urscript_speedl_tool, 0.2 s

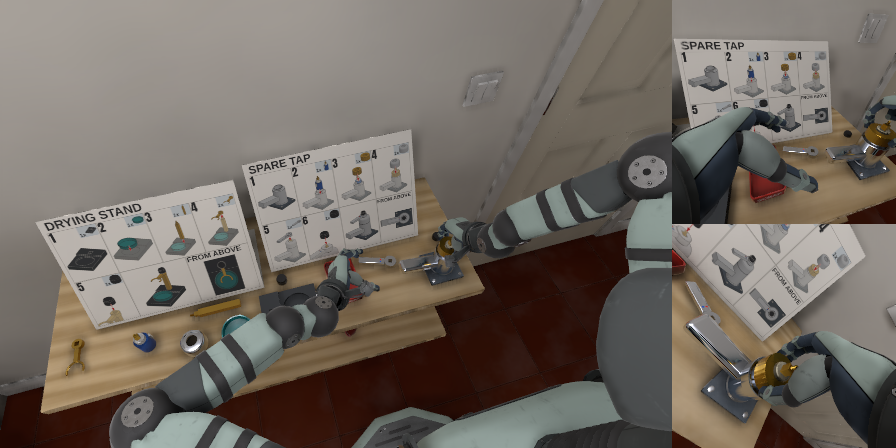R 255 798 473, -1 100 1, -24 -1 97, 44, tips 13 10 104, 20 66 105, 5 67 105, -8 35 48. L 46 745 382, 70 65 29, 39 -1 -92, 80, tips 13 7 104, 20 -85 105, 5 -86 105, -8 -34 55. Base. Camera 909, -2 83 56, 100 3 0

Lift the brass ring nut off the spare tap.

speedl(in_tool([0.000, 0.000, -0.005, -0.02, -0.02, -1.66]), a=5) # right
rq_move(165) # right
set_thumb([0.000, 0.000, 0.000]) # right
set_index([0.000, 0.000, 0.000]) # right
set_middle([0.000, 0.000, 0.000]) # right
set_ring([0.000, 0.000, 0.000]) # right
speedl(in_tool([0.000, 0.000, 0.000, 0.00, 0.00, 0.00]), a=5) # left
rq_move(1) # left
set_thumb([0.000, 0.000, 0.000]) # left
set_index([0.000, 0.000, 0.000]) # left
set_middle([0.000, 0.000, 0.000]) # left
set_ring([0.000, 0.000, 0.000]) # left
set_base([0.000, 0.000, 0.00])
